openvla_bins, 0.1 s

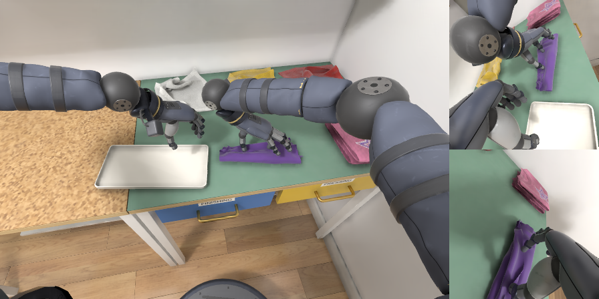R 98 -6 657, 6 72 69, 100 -5 -4, 87, tips 15 9 124, 21 84 126, 4 138 113, -16 136 106, -30 100 105. L -104 -28 594, 1 61 79, -81 46 -35, 60, tips 14 -10 125, 21 -84 126, 4 -84 126, -12 -85 122, -27 -87 109. Base. Head 5 52. Camera 1347, 0 -62 -79

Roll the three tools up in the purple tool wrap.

128 127 129 128 128 128 234 128 128 128 128 128 128 128 129 127 128 129 128 128 128 128 122 130 125 128 126 126 159 128 128 128 128 128 128 128 128 128 128 128 128 128 128 128 128 128 128 128 128
